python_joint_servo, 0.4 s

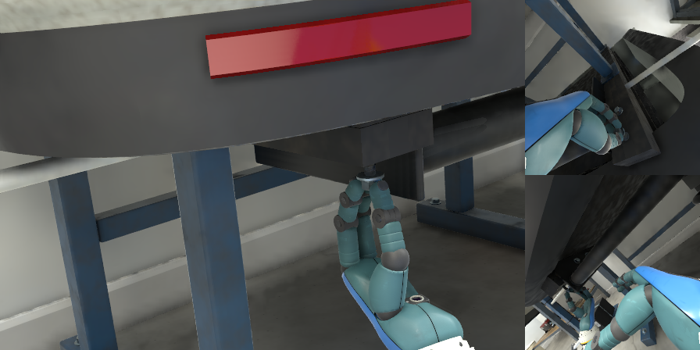R joints -26 18 -35 123 85 -15 7, 346 47 98, 12 99 0, 99 -12 0, 96, tips 15 -12 123, 21 106 124, 4 106 125. L joints 4 39 -45 89 46 81 159, 450 247 170, -1 0 100, -97 24 -1, 6, tips 15 -37 123, 23 -58 124, 6 -58 124. Torso joints 109. Base. Camera 8 667 363, 79 -56 -27, -60 -80 -11
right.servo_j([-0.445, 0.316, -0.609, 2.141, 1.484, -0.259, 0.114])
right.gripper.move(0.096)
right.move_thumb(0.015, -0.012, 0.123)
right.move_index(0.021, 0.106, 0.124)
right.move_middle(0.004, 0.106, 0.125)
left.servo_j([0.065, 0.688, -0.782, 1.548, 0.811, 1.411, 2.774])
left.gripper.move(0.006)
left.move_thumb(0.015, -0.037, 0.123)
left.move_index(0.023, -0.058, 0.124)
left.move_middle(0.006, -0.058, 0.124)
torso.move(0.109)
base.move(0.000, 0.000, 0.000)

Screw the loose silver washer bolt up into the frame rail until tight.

right.servo_j([-0.445, 0.316, -0.609, 2.141, 1.483, -0.259, 0.115])
right.move_index(0.021, 0.106, 0.125)
left.servo_j([0.043, 0.255, -0.498, 1.414, 0.845, 1.560, 2.000])
left.gripper.move(0.000)
left.move_thumb(0.017, -0.058, 0.115)
left.move_index(0.021, -0.049, 0.121)
left.move_middle(0.006, -0.049, 0.120)
